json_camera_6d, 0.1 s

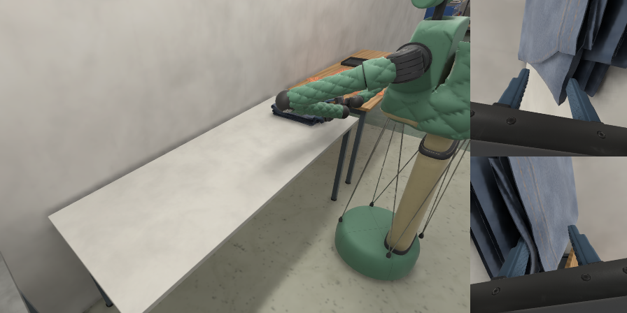R 668 -370 2030, -75 1 66, -29 -90 -32, 55. L 563 -303 1940, -56 -11 82, 29 90 32, 55. Base. Camera 955, -5 -83 -56
{"right": {"position": [0.668, -0.370, 2.030], "rotation": [-0.588, 0.433, -0.683, -0.290, -0.901, -0.321], "gripper": 0.055}, "left": {"position": [0.563, -0.303, 1.940], "rotation": [0.773, -0.421, 0.474, 0.294, 0.901, 0.320], "gripper": 0.055}, "base": [0.000, 0.000, 0.000]}

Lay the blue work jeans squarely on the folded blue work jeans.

{"right": {"position": [0.676, -0.366, 2.024], "rotation": [-0.589, 0.433, -0.683, -0.290, -0.902, -0.321], "gripper": 0.055}, "left": {"position": [0.570, -0.300, 1.934], "rotation": [0.773, -0.421, 0.474, 0.294, 0.900, 0.320], "gripper": 0.055}, "base": [0.000, 0.000, 0.000]}
